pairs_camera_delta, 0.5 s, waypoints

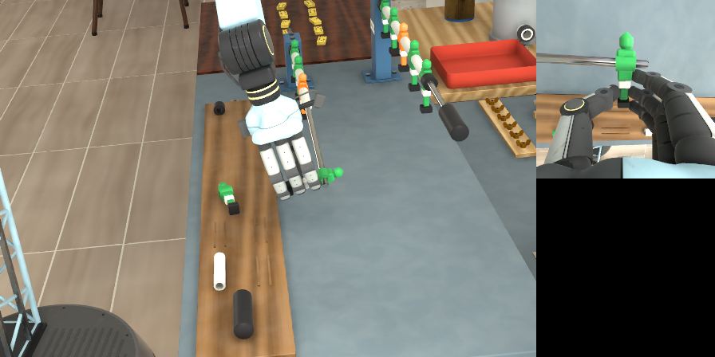R 55 5 1582, 34 86 39, 5 40 -91, 10, tips 0 -20 175, 30 17 179, 0 13 178, -30 16 178. Camera 873, -8 -88 -48

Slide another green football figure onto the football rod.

position x=-43 y=-17 z=+12 rotation rx=+0.0 ry=-0.2 rz=-0.2 grip=+13 thumb thumb_x=+0 thumb_y=-8 thumb_z=+0 index index_x=+0 index_y=+8 index_z=+0 middle middle_x=+0 middle_y=+11 middle_z=-1 ring ring_x=+0 ring_y=+8 ring_z=+0
